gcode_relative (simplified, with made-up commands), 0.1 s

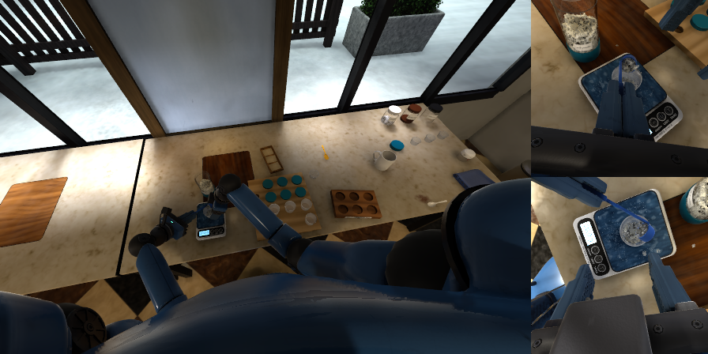R 461 140 159, 8 42 -91, 98 -18 0, 66. L 459 242 136, 61 -52 -59, -68 -73 -6, 6. Base. Head -10 57. Camera 99 -11 923, 53 -10 -84, -18 -98 0

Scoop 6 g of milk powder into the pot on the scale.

T2 G91 G1 X0.2 Y-0.1 Z0.4 A0.0 B0.0 C0.0 S0.0
